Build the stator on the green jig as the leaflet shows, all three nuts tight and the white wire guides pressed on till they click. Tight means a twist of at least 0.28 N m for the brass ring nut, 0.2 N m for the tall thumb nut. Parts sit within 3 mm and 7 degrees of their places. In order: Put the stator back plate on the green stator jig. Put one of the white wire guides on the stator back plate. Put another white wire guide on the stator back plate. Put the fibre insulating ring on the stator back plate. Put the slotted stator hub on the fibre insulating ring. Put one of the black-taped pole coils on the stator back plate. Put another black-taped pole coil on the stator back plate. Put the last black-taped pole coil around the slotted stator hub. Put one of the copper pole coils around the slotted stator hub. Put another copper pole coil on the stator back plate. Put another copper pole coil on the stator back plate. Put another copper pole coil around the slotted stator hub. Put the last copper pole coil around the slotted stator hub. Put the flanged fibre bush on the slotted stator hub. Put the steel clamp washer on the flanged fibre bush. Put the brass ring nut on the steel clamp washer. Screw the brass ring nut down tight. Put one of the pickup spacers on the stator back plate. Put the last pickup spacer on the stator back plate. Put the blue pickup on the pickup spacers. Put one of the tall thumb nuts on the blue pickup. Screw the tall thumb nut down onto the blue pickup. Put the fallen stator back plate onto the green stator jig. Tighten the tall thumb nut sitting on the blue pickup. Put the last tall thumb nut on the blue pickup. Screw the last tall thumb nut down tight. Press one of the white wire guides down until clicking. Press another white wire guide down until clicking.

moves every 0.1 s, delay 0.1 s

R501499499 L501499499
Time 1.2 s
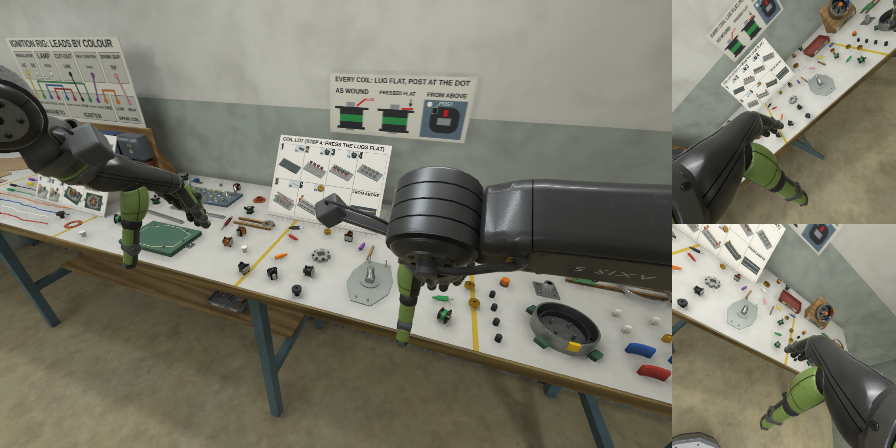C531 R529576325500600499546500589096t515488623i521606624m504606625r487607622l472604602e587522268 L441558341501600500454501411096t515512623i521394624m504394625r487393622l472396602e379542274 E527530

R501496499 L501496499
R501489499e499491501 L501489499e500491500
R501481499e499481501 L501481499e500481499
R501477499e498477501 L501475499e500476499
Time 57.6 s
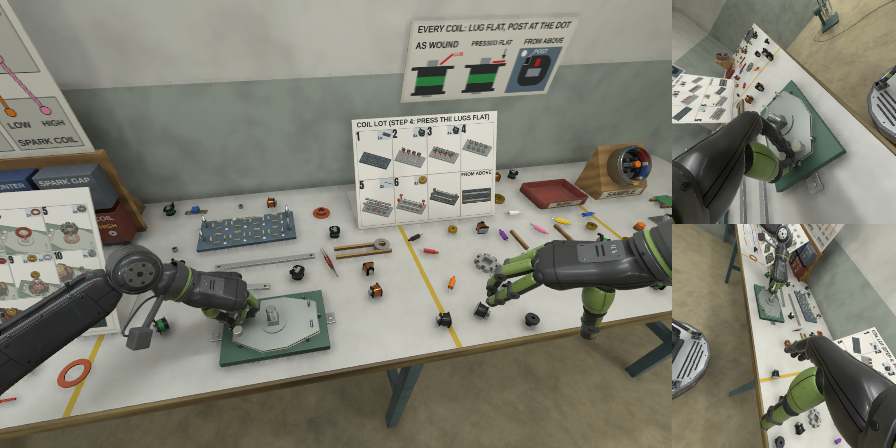C541 R571591307500600500411500546096t515488623i521606624m504606625r487607622l472604602e635558237 L452633333501599515401503484006t514466624i522455622m507436626r490457555l478458550e382590266 E506541

Li502480502m499495500r500501503l500501503
Li501480501m499501500r500502506l501502506
Lt500501500i500493501m500504500r500501504l501501503
Li500500501
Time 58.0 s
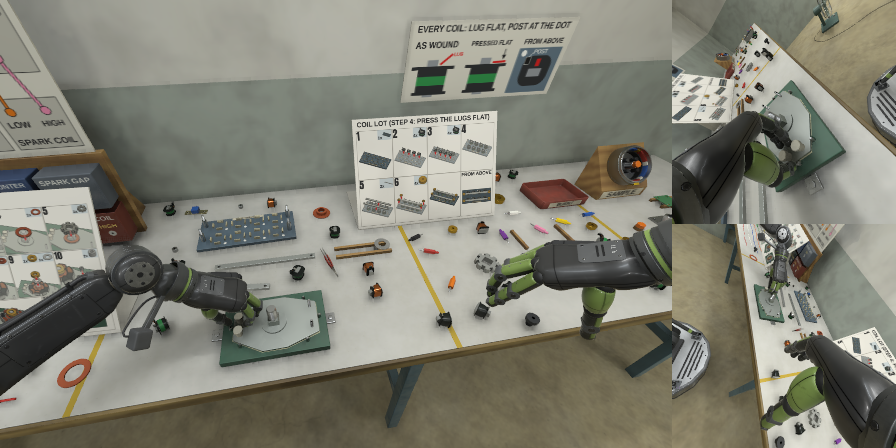C541 R571591307500600500411500546096t515488623i521606624m504606625r487607622l472604602e635558237 L452633333501599515401503484025t515472624i524434624m506430625r490459560l478460554e382590266 E506541

Lr500500502l500500502
Lm500501500r500500502
Lr500500502
L500498499r500500502l500500502
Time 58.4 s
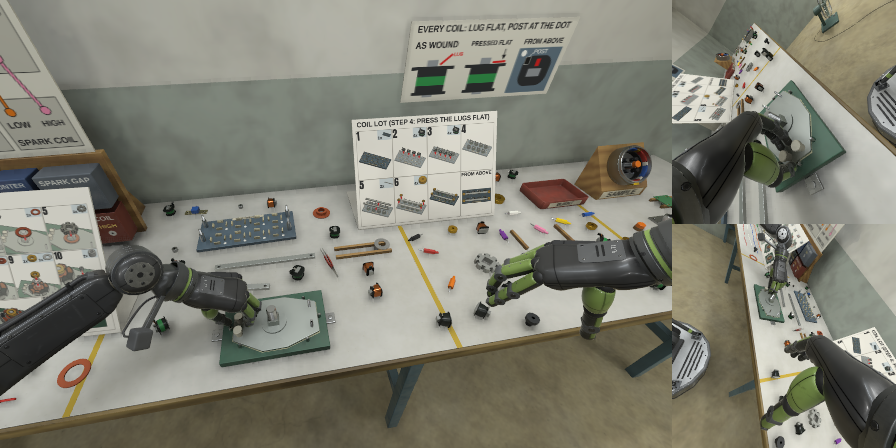C541 R571591307500600500411500546096t515488623i521606624m504606625r487607622l472604602e635558237 L452633333501599515401503484024t515472624i524434625m507434625r490459564l478461558e382590266 E506541

Lr500500502
hold
hold
L499493500
L499487500
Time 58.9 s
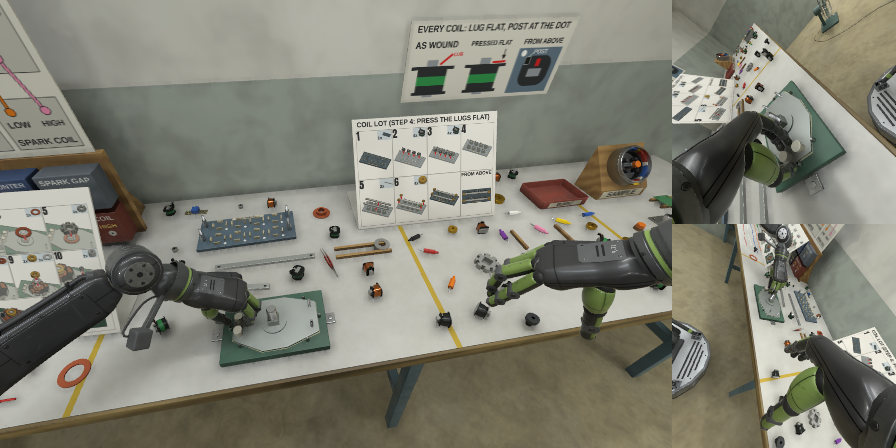C541 R571591307500600500411500546096t515488623i521606624m504606625r487607622l472604602e634558237 L452633333501599515401503484024t515472624i524434625m507434625r490459566l478461559e382590266 E506541

L500481499
L500477499
L500475499
L500476500
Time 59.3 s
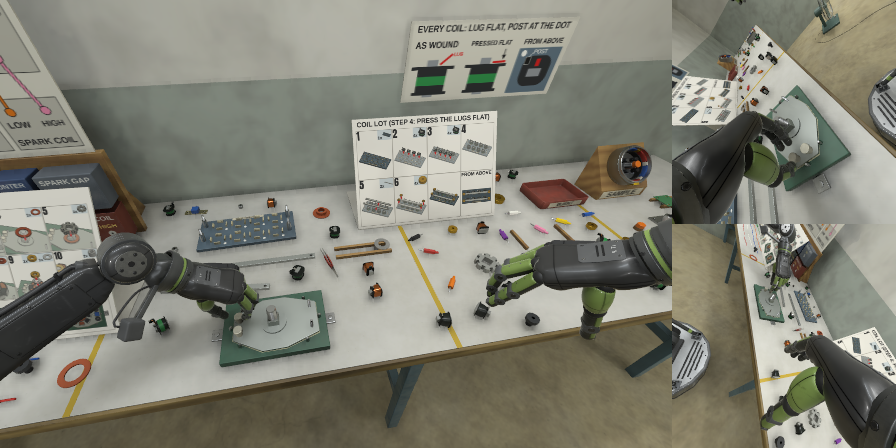C541 R571591307500600500411500546096t515488623i521606624m504606625r487607622l472604602e635558237 L452625333501599515401503484024t515472624i524434625m507434625r490459566l478461559e381588267 E506541

L500485500
L500495499
hold
hold
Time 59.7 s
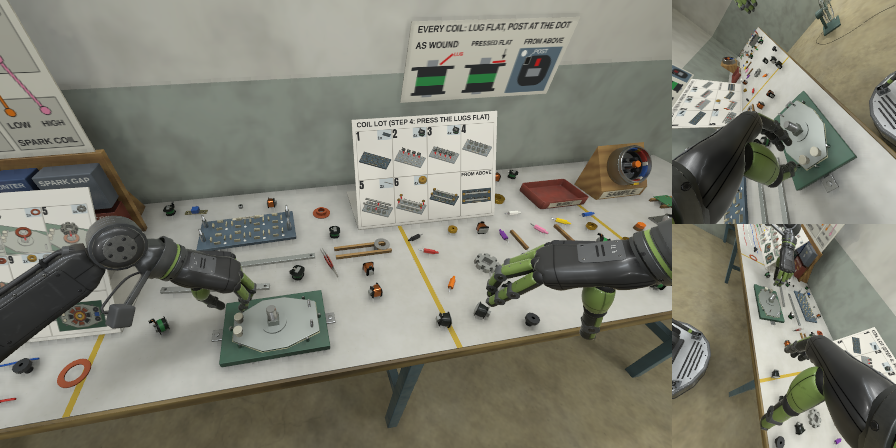C541 R571591307500600500411500546096t515488623i521606624m504606625r487607622l472604602e635558237 L452619333501599515401503484024t515472624i524434625m507434625r490459566l478461559e380586268 E506541

hold
Lt500504501i500494501m499503498
Lt499516502i497481502m498515486
Lt500528501i494470501m499523466
Lt500532498i495470497m501517457
Lt501524497i494481496m501506471
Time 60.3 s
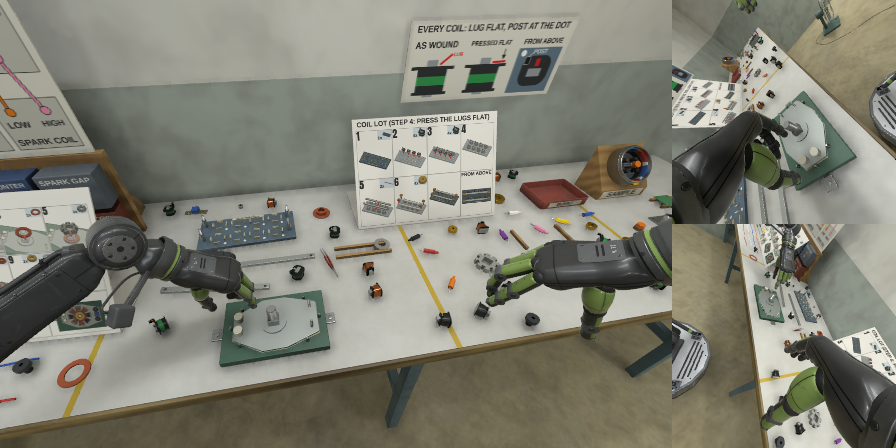C541 R571591307500600500411500546096t515488623i521606624m504606625r487607622l472604602e635558237 L452619333501599515401503484048t515494626i520407628m505456598r490459566l478461559e380586268 E506541

Lm501501487
Lm500500495
Lm500499496
hold
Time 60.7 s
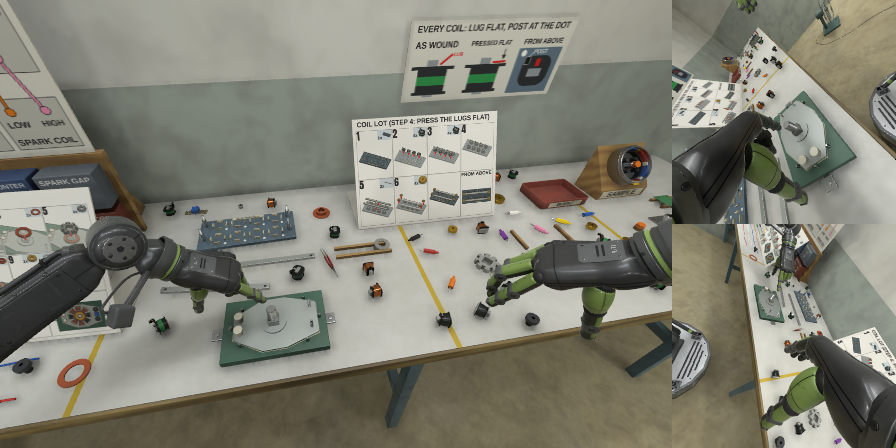C541 R571591307500600500411500546096t515488623i521606624m504606625r487607622l472604602e635558237 L452619333501599515401503484071t515512623i515394624m506458576r490459566l478461559e380586268 E506541

L499497499500499500500t500489501i500512502
L498491499499495499500t500484500i500518498
L494485498497490499500t500485497i500515496
L485485496496486499500t500489492i500508493
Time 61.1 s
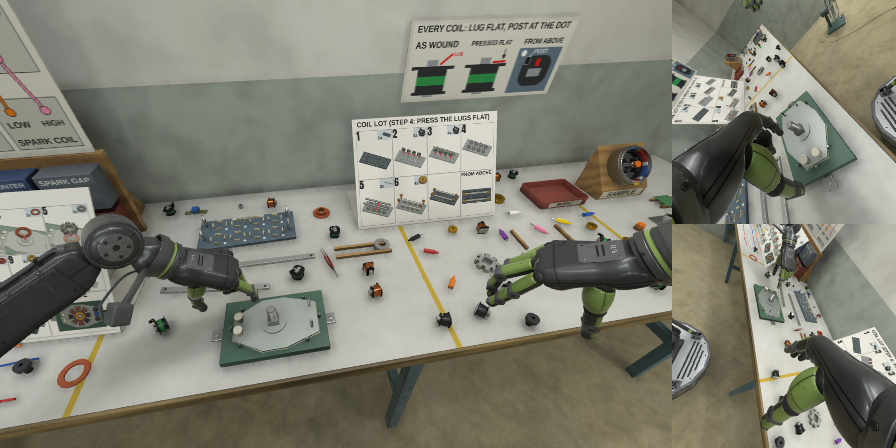C541 R571591307500600500411500546096t515488623i521606624m504606625r487607622l472604602e635558237 L451617332501599514402504479050t516499624i515411624m506457574r490459566l478461559e380585268 E506541

L477487494495483499500t500495494i500504493
L473492492495482498500t500497494e481465477
L471495491495482498500t500497498i500502500e481457474
L471497491495482498500t499499498i500500499
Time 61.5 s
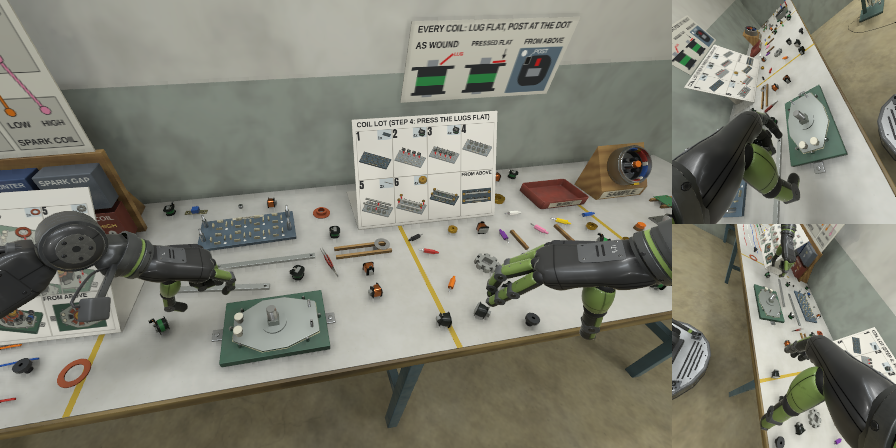C541 R571591307500600500411500546096t515488623i521606624m504606625r487607622l472604602e635558237 L441612330500600506411503454039t516490616i515417616m506457574r490459566l478461559e373574261 E506541

L471499491495482497500
L472499491496482497500
L472499491496482497500t500500499e504433487
L471499492496482497500e506454486
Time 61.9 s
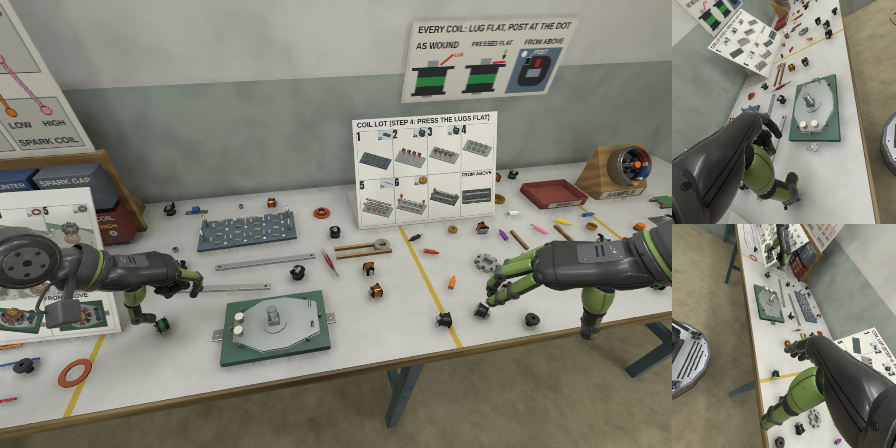C541 R572591307500600500411500546096t515488623i521606624m504606625r487607622l472604602e635558237 L428612326504600499427502432038t515490614i515417615m506457574r490459566l478461559e369545252 E506541

L470499492497482496500
L470499492497482496500
L470499491497482496500
L471499491497482496500
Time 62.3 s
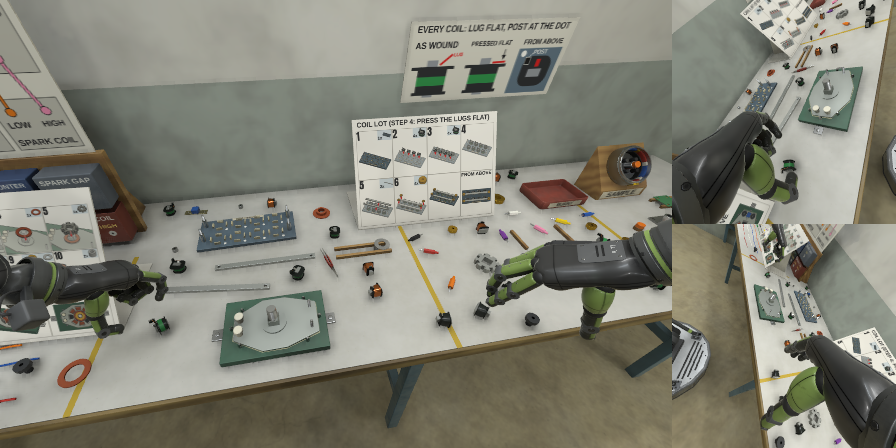C541 R572591307500600500411500546096t515488623i521606624m504606625r487607622l472604602e635558237 L416612323511599496449502414038t515489614i515417615m506457574r490459566l478461559e371529245 E506541

L471499491497482496500
L471500491497482495500
L471500491498482495500
L472499490499483495500
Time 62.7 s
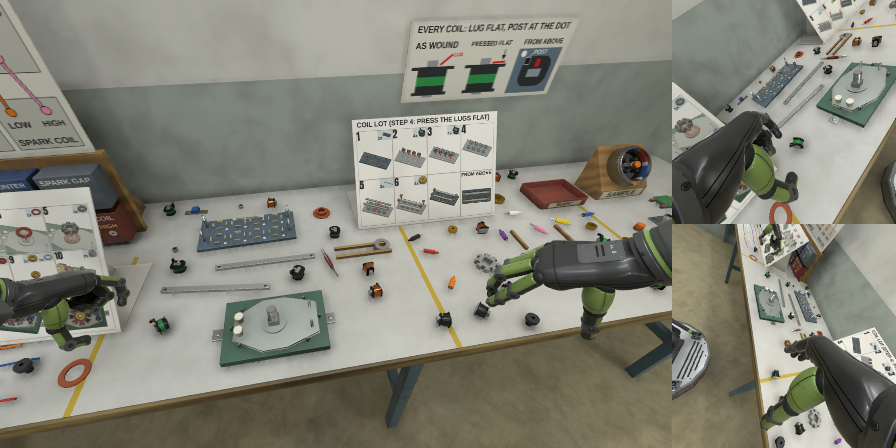C541 R572591307500600500411500546096t515488623i521606624m504606625r487607622l472604602e635558237 L403612319520598497476501403038t515489614i515417615m506457574r490459566l478461559e373524238 E506541

L471499490499483495500
L471500491499482495500
L471501491499482495500
L472505491500482495500
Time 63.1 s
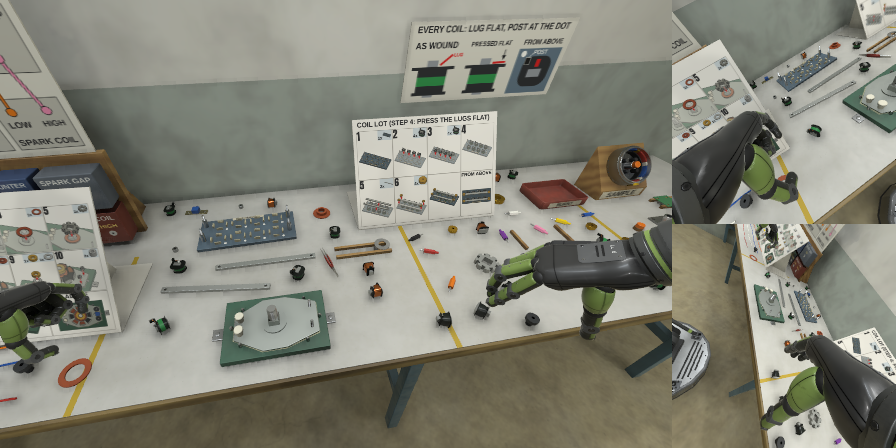C541 R572591307500600500411500546096t515488623i521606624m504606625r487607622l472604602e635558237 L390612315528596502503501400038t515489614i515417615m506457574r490459566l478461559e374523230 E506541

L473509491500482496500
L478515492500482496500
L482520493501482495500
L488525495502482495500
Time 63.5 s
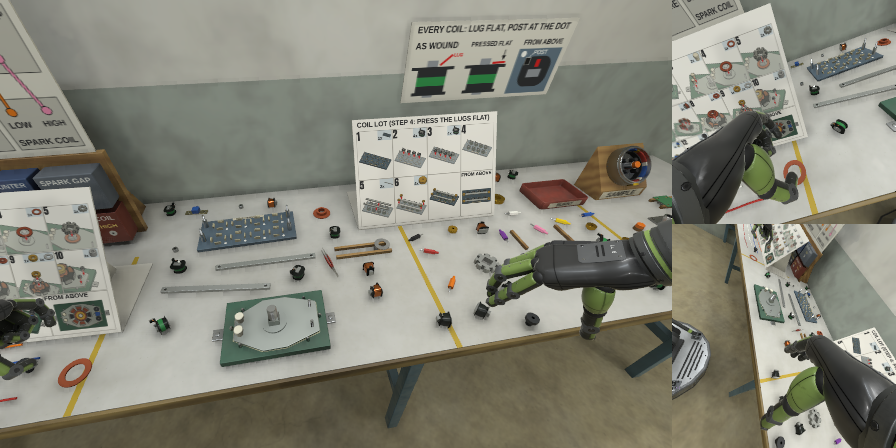C541 R572591307500600500411500546096t515488623i521606624m504606625r487607622l472604602e635558237 L379617312534593511531500405038t515489614i515417615m506457574r490459566l478461559e374525226 E506541

L493527496502483496500
L497526498501488497500
L499522499501493498500
L500512500500497500500
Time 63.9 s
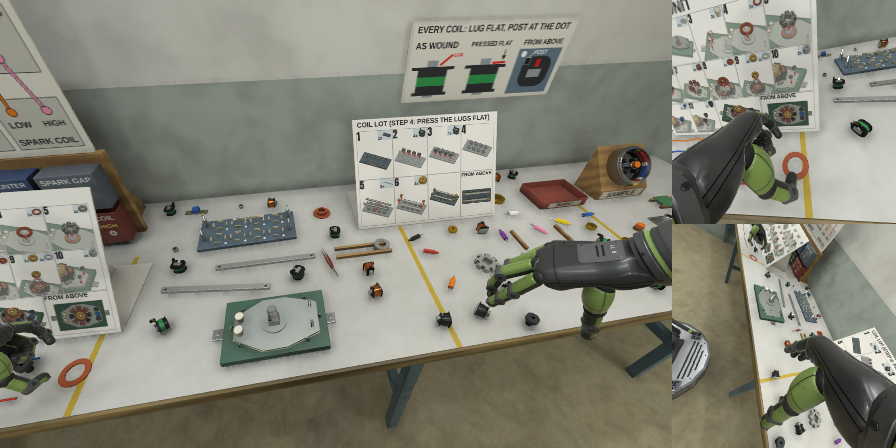C541 R572591307500600500411500546096t515488623i521606624m504606625r487607622l472604602e635558237 L376629311537591521550500414038t515489614i515417615m506457574r490459566l478461559e372531228 E506541

L501503500
hold
hold
hold
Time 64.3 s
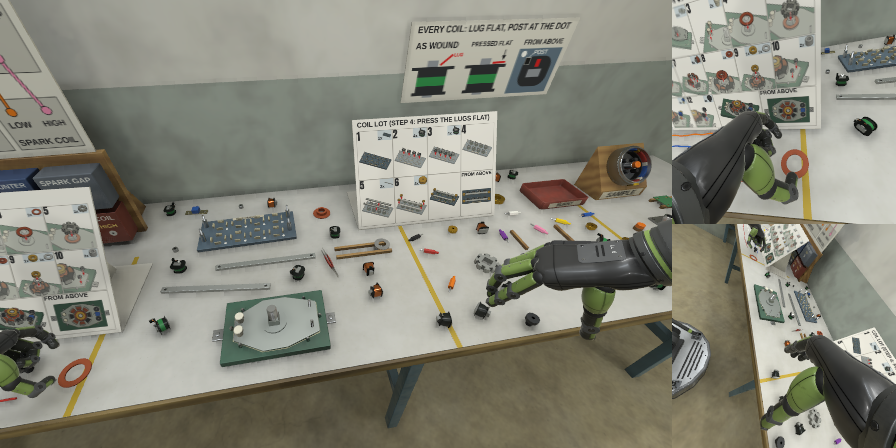C541 R572591307500600500411500546096t515488623i521606624m504606625r487607622l472604602e635558237 L376631311536591522552500414038t515489614i515417615m506457574r490459566l478461559e371533229 E506541

hold
hold
L501499501
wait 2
L501500500
L505504500
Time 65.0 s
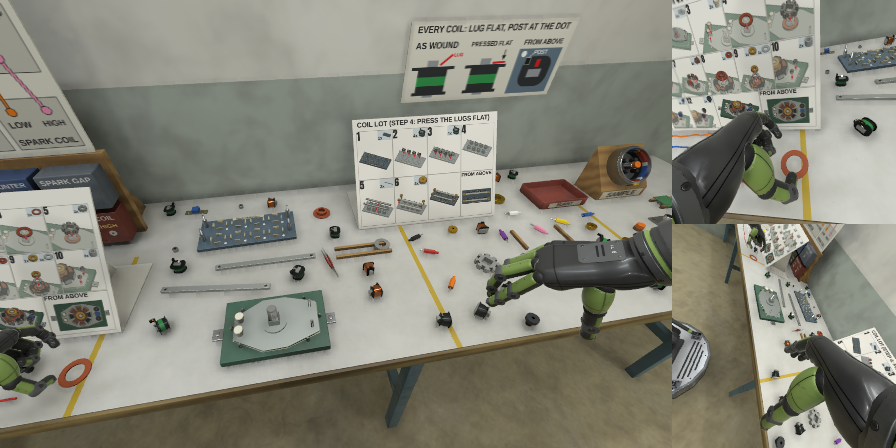C541 R572591307500600500411500546096t515488623i521606624m504606625r487607622l472604602e635558237 L376631311536591522552500414038t515489614i515417615m506457574r490459566l478461559e371533229 E506541

L508508500
L506512500
L502515501
L500515501
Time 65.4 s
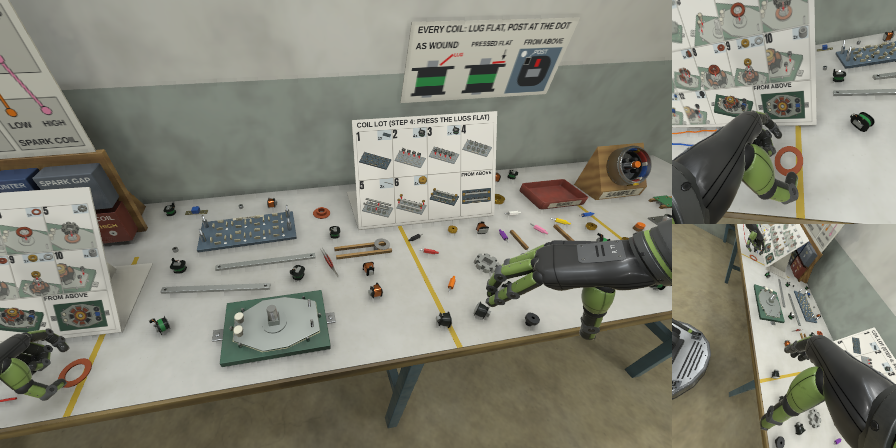C541 R572591307500600500411500546096t515488623i521606624m504606625r487607622l472604602e635558237 L378635311536591522552500414038t515489614i515417615m506457574r490459566l478461559e370535231 E506541

L500514500
L501511499
L501507500t500498497i500502497
L501503500t500497500i500504500m500500499r500500499
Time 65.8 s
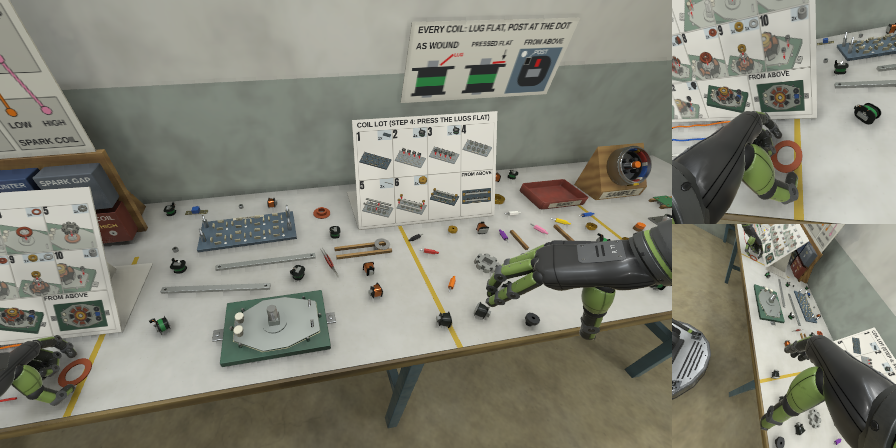C541 R572591307500600500411500546096t515488623i521606624m504606625r487607622l472604602e635558237 L379641311536591522552500414037t515489614i515417615m506457574r490459566l478461559e369540233 E506541

L500501499t500499498i500501498m500499500r500501500
L500500500
Lt501499496i500501496r500500501
L500500500t500498500i500502500m500500499r500499500l501500500
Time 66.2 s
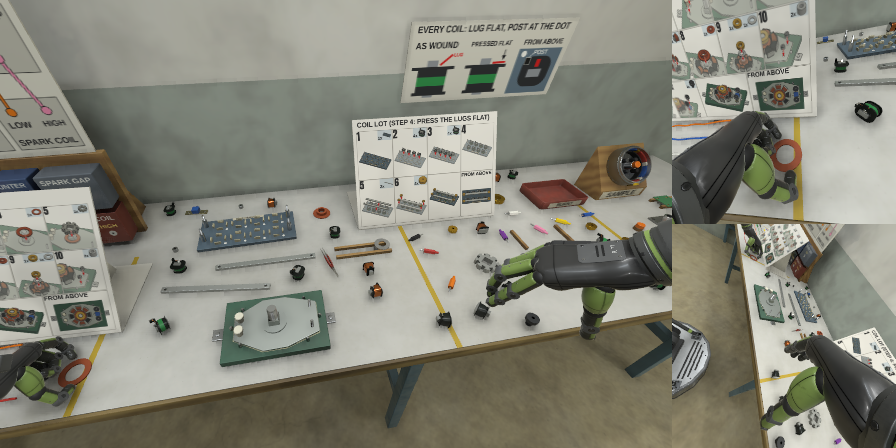C541 R572591307500600500411500546096t515488623i521606624m504606625r487607622l472604602e635558237 L379642311536591522552500414035t515487611i516419612m506456574r490460566l478461559e369541233 E506541

L500501500t500499498i500501498m500501500
Lt500498500i500502499m500501499r500500499
Lt501498497i501502497m500500501r500501500
Lt500499500i500501500m500500499
L501500499t500499498i500501498m500500501r500500501
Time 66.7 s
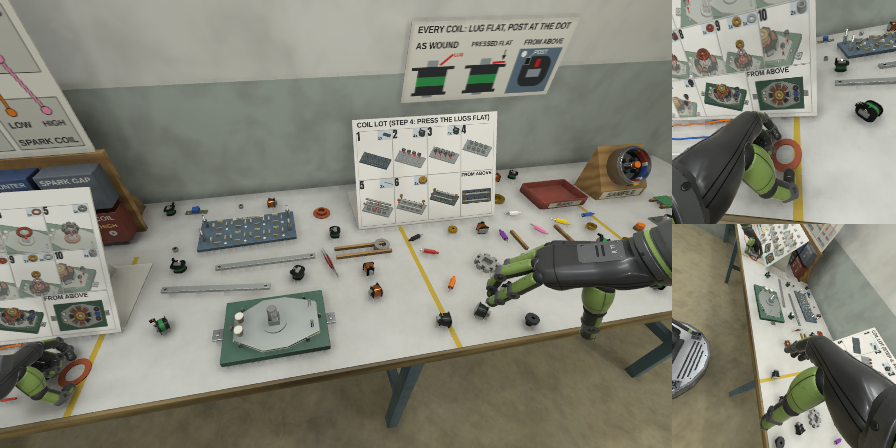C541 R572591307500600500411500546096t515488623i521606624m504606625r487607622l472604602e635558237 L378643312536591522552500414030t516484608i516422609m506457574r490460566l479461559e369541233 E506541

Lt500499499i500501499m500500499r500499500
L500500500t500497499i500503499m500500497r500500497l500500497
Lt501500499i500500499m500500501r499500500l500500501
Lm500500502r500500501l500500501
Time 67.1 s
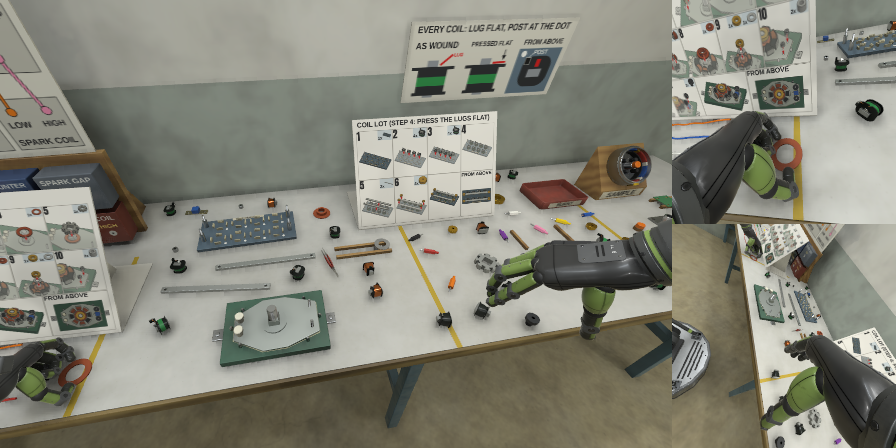C541 R572591307500600500411500546096t515488623i521606624m504606625r487607622l472604602e635558237 L378643311536591522552500414029t515483607i516423608m506456572r490460564l479461558e369542233 E506541

L501499500m500500502
hold
hold
L500495500
L500491500
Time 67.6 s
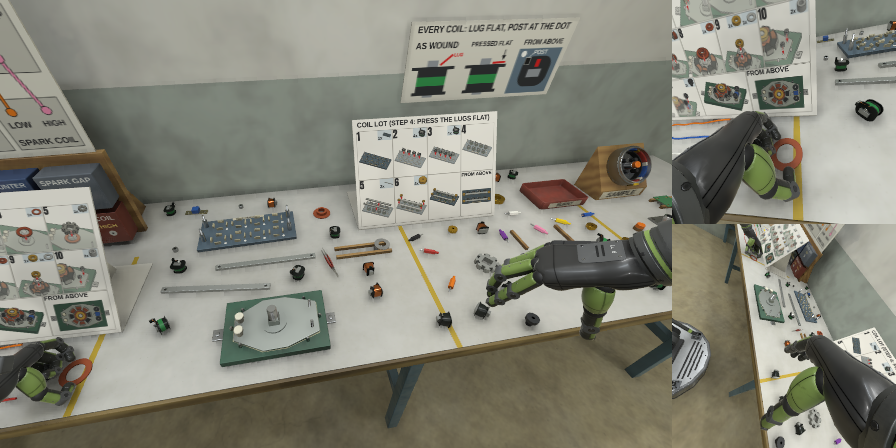C541 R572591307500600500411500546096t515488623i521606624m504606625r487607622l472604602e635558237 L378643311536591522552500414029t516483607i516423607m506457574r490460566l479461559e369542233 E506541

L501490500
L501489500
L501478500
L500467500
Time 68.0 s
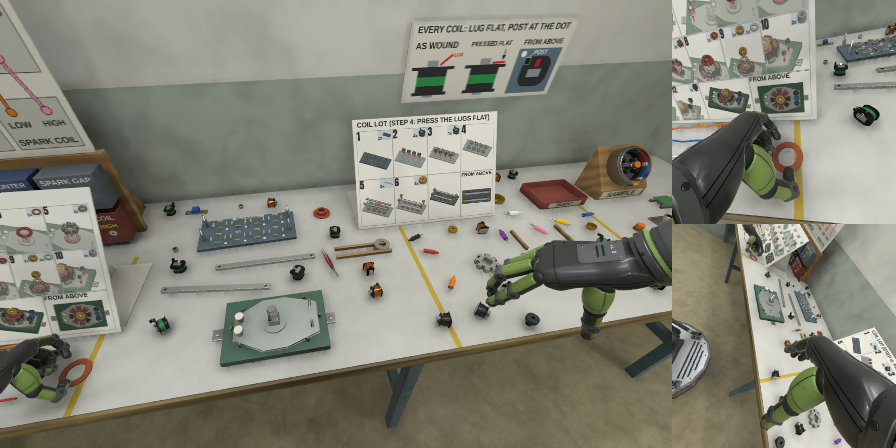C541 R572591307500600500411500546096t515488623i521606624m504606625r487607622l472604602e635558237 L378639311536591521552500414029t516483607i516423607m506457574r490460566l479461559e369538233 E506541

L501463500
L501465500
L501478501
L501492501
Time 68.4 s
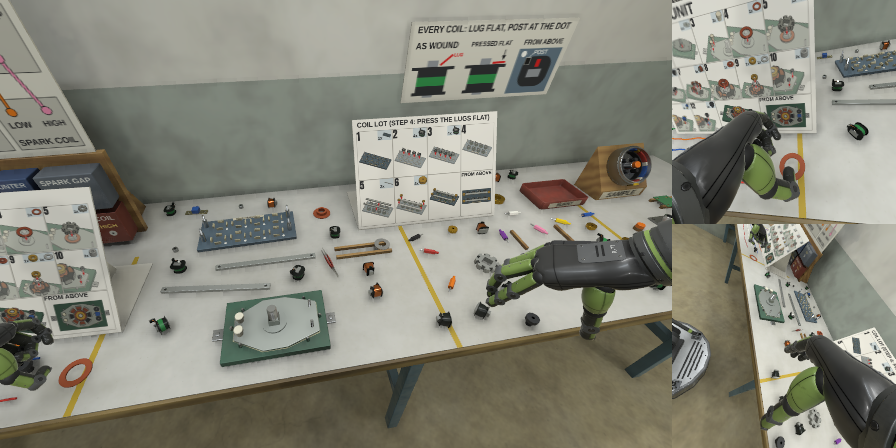C541 R572591307500600500411500546096t515488623i521606624m504606625r487607622l472604602e635558237 L378625311536591521552500414029t516483607i516423607m506457574r490460566l479461559e373526230 E506541

hold
hold
L500500500
L500501500t499504504i499494507
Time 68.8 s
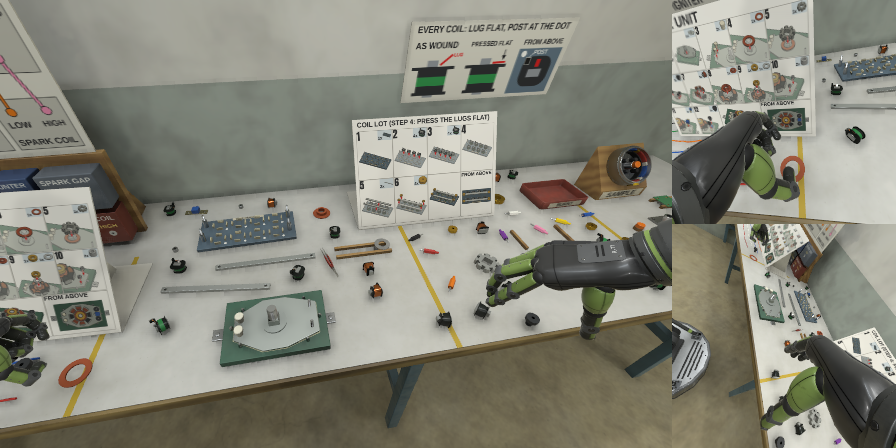C541 R572591307500600500411500546096t515488623i521606624m504606625r487607622l472604602e635558237 L379623311536591521552500414029t516483607i516423607m506457574r490460566l479461559e374524229 E506541

L501510500t498506507i499496506
L501519500i500496505
L500523500i500498502
L500524500t500501501
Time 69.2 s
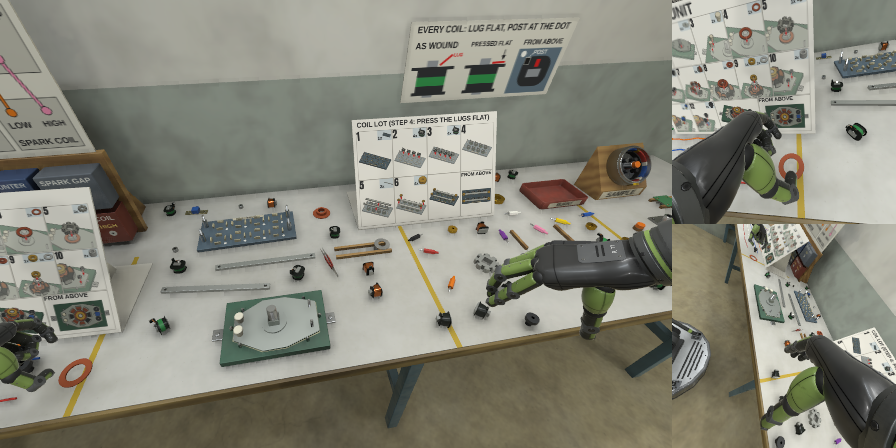C541 R571591307500600500411500546096t515488623i521606624m504606625r487607622l472604602e635558237 L379627311536591521552500414037t515489613i515418613m506457574r490460566l479461559e372528231 E506541

L500524499e495517509
L501522499e495517507
L501516499e497514506
L501510500
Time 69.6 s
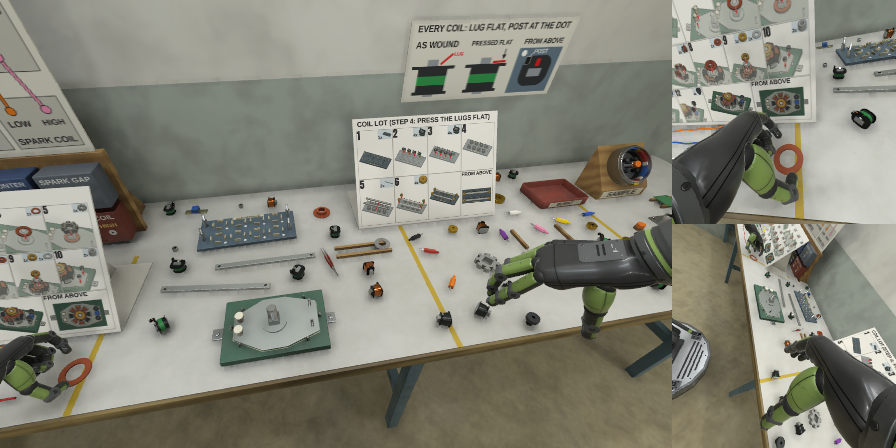C541 R572591307500600500411500546096t515488623i521606624m504606625r487607622l472604602e635558237 L379638311536591521552499414038t515490614i515416615m506457574r490460566l479461559e370536233 E506541

L500508499
L500505500
hold
hold
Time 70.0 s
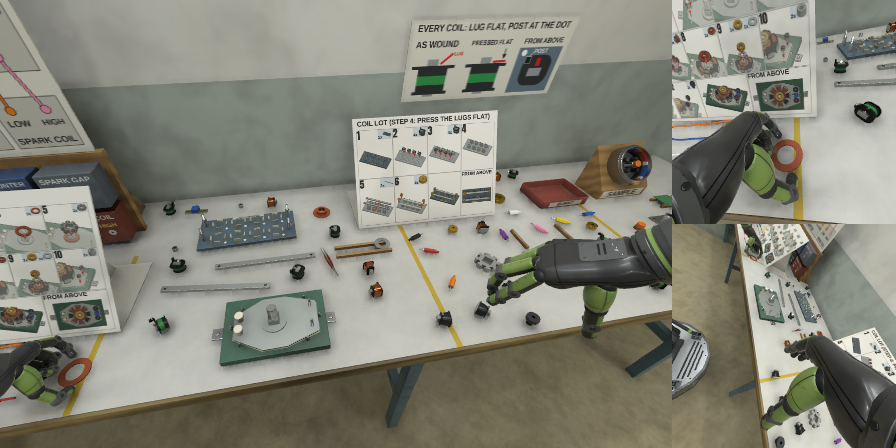C541 R572590307500600500411500546096t515488623i521606624m504606625r487607622l472604602e635558237 L379641311536591522552500414039t515490614i515416615m506457574r490460566l479461559e369539235 E506541

hold
L501502500t500498499i500502500
Lt500494499i500506499m500500498r500500498l500500499
L501502499m500500497r500500497l500500497
Lm500500497
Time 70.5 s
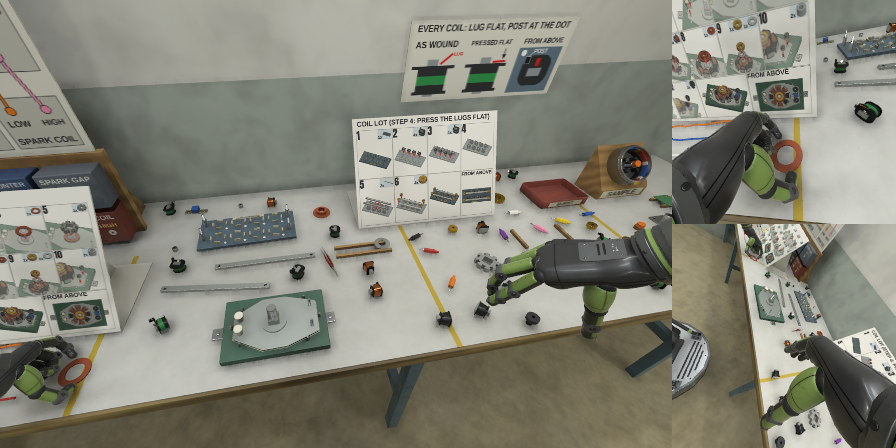C541 R572590307500600500411500546096t515488623i521606624m504606625r487607622l472604602e635558238 L378642312536591522552500414033t515486613i515420614m506457573r490460565l479461559e369539235 E506541

L501502499i500502500m500500497r500500497l501500497
L501503499m500500497r500500497
L501503499t499498499m500500497l501499498
Li500501499m500500497r499500497l500500498
L501504499m500500497l500499498
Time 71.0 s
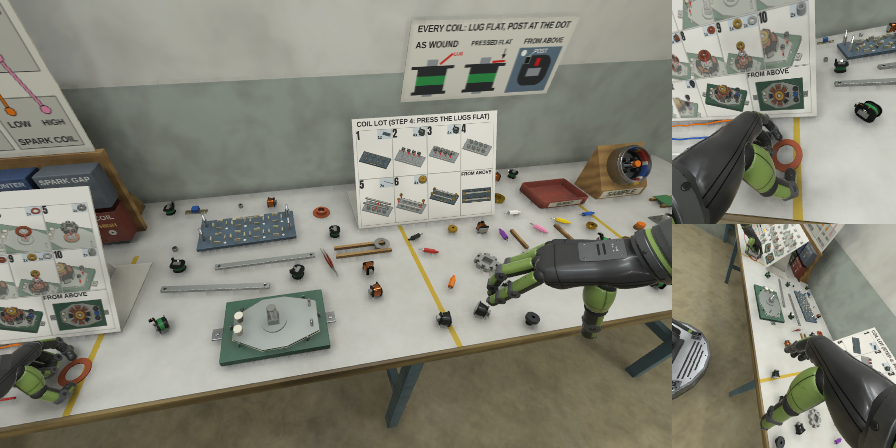C541 R571590307500600500411500546096t515488623i521606624m504606625r487607622l472604602e635558238 L378642312536591522552500414030t516484612i516422613m506456568r491460561l479460555e369539235 E506541

L501504499t500499499i500501499m500500497r500499498
Li500501499m500499498l500499499
Ll500499499
Lt499499499r499499499
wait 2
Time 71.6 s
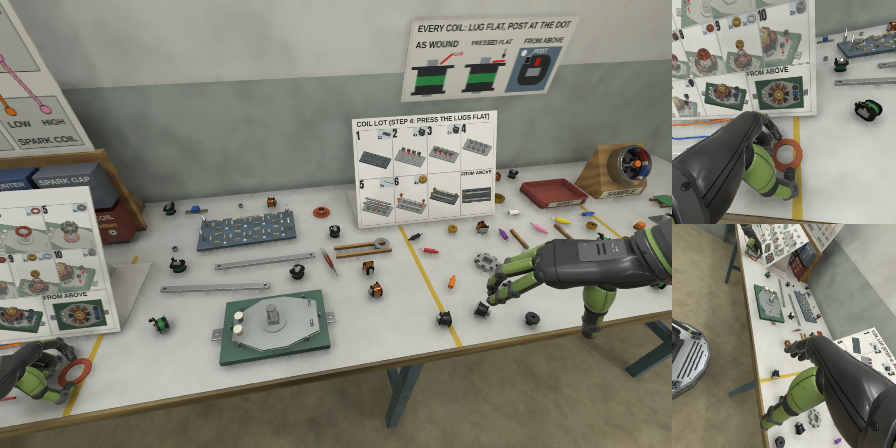C541 R571590307500600500411500546096t515488623i521606624m504606625r487607622l472604602e635558238 L378642311536591522552500414029t516483610i516423611m506456565r490459558l478459552e369540235 E506541

L500498500
L500494500
L501491500i500502499r500499499
L501488499i500501499
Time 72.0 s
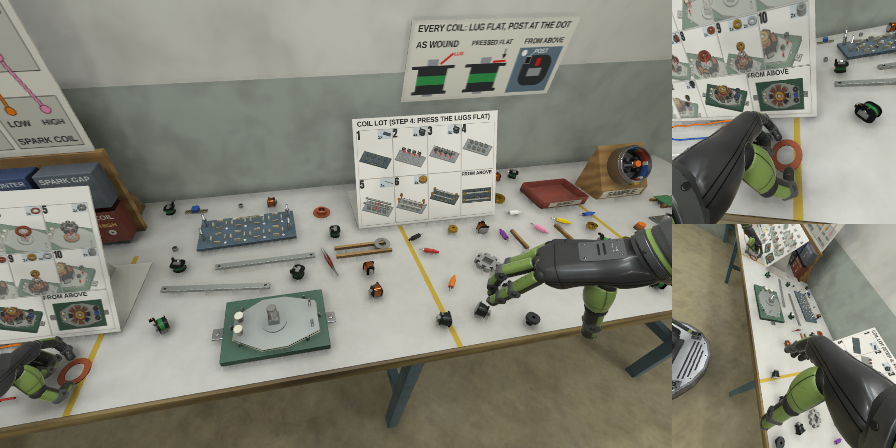C541 R572590307500600500411500546096t515488623i521606624m504606625r487607622l472604602e635558237 L379641311536591522552500414028t515483610i516423611m506456565r490458558l478459552e369539235 E506541

L501477500t501501497i500499497m500501510r500502509l501502507
L500466500t500501500i500498500m500501509r500502508
L501461500t500501498i500499498m500500507r500501507
L501464500t500499500i500500499m500500501r500500501
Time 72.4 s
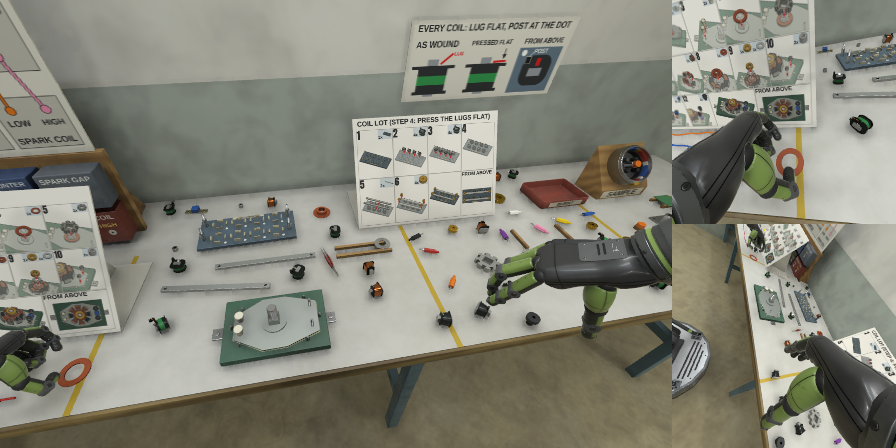C541 R572590307500600500411500546096t515488623i521606624m504606625r487607622l472604602e635558237 L379630311536591522552500414029t516483608i516423609m506457573r490460565l479461558e371531232 E506541

L501477500t500497499i500503499m500500497r500500497l500500498
Lt500500499i500500499m500500501r500500501l500500501
Lr500500501
Lm500500502r500500502
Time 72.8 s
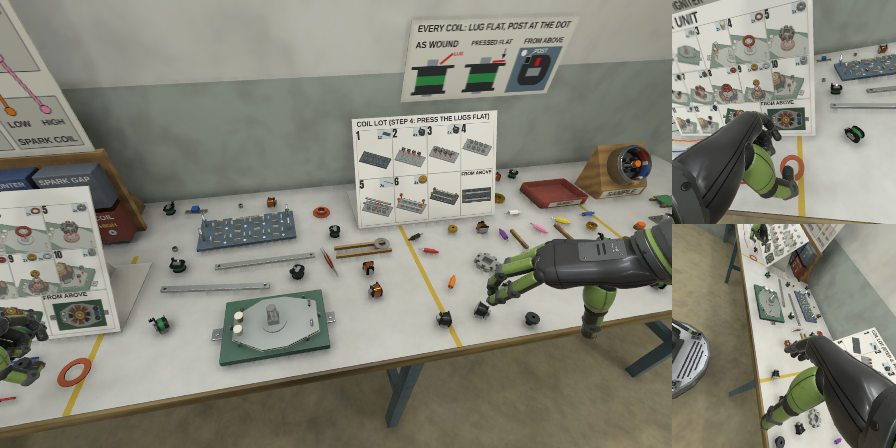C541 R571590307500600500411500546096t515488623i521606624m504606625r487607622l472604602e635558238 L379622311536591521552500414027t516482607i516424607m506457573r490460565l479461559e374523230 E506541

Li500499500
hold
L500505500t499506507i499494508
L500515500
L500522500
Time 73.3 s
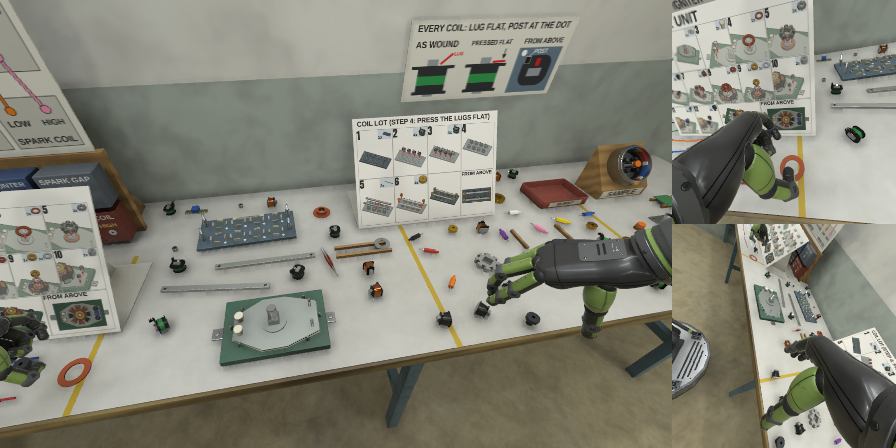C541 R572590307500600500411500546096t515488623i521606624m504606625r487607622l472604602e635558238 L379623311536591521552500414031t515484609i516421610m506457575r490460566l479461560e374524230 E506541

L500523501t500502502
L500523501
L500523500
L501519499
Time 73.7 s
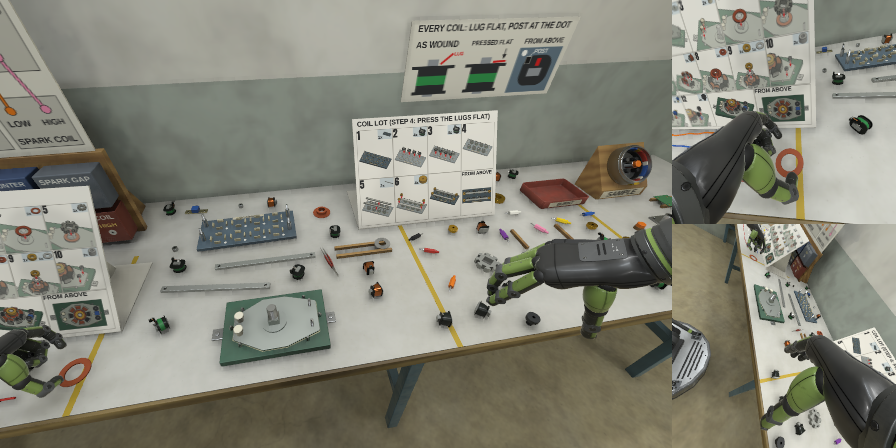C541 R572590307500600500411500546096t515488623i521606624m504606625r487607622l472604602e635558237 L379633311536591521552500414038t515489614i515417615m506457575r490460566l479461560e371532233 E506541

L500513499
L500509500
L500506500
L501503500t500498500i500502500l500500499
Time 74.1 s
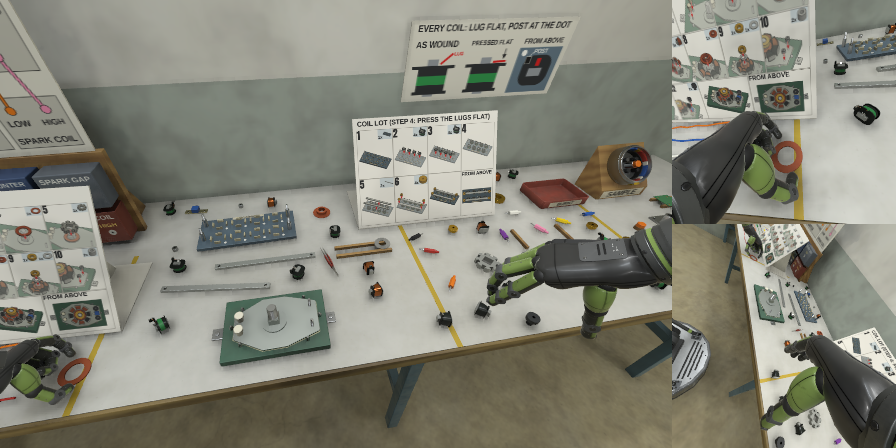C541 R572590307500600500411500546096t515488623i521606624m504606625r487607622l472604602e635558237 L378640311536591521552500414038t515490614i515417615m506457575r490460566l479461560e369538235 E506541

L501502499t500495499i500505499m500500497r500499498l500500498
L501502499t500494499r500500497l501500497
Lm500500497r500500497
L500501500i501502500m500500497r500500497l501500497
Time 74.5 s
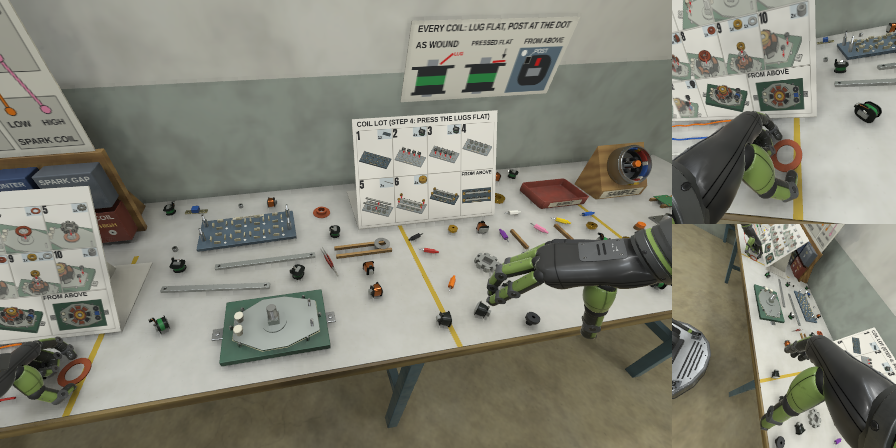C541 R572590307500600500411500546096t515488623i521606624m504606625r487607622l472604602e635558238 L378641312536591522552500414032t516486613i515421614m506457572r490460564l479461558e369539236 E506541

L500501500500500500500m500500497r500500497
Lt499499499i500501499m500500497r500500497l500500498
Lm500500497r500500497l500500498
Lm500500497
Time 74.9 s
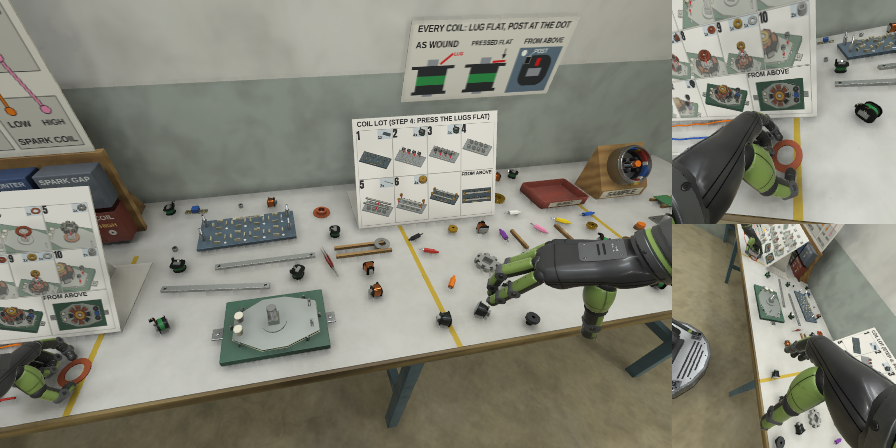C541 R572590307500600500411500546096t515488623i521606624m504606625r487607622l472604602e635558238 L378642312536591522552500414029t516484612i516423613m506456568r490460560l479460555e369539236 E506541

L500501500t500499499i500501499r500499498l500499498
Lm500499498
Lr500499499l500499499
Lt499499499i500501499r500498499
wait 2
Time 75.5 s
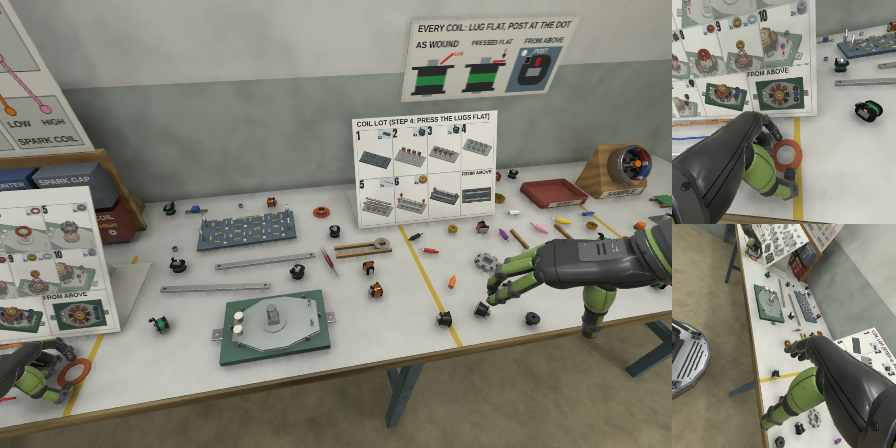C541 R572590307500600500411500546096t515488623i521606624m504606625r487607622l472604602e635558238 L378642311536591522552500414029t516483611i516423612m506455565r490458557l478459552e369539236 E506541

L501499500
L501498500t500499499
hold
L500498500i500501499
